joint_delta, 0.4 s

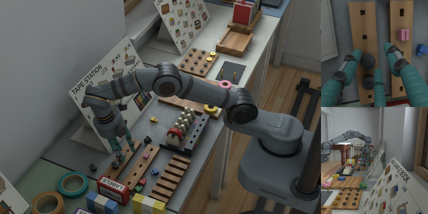R joints -2 -28 55 58 -33 98 -129, 579 199 58, -19 -17 -97, -74 -62 26, 48. Torso joints 668. Base. Camera -16 1084 1232, 33 -67 -67, -90 -44 -1

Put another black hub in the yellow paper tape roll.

R499501508498505490504500 B500500500
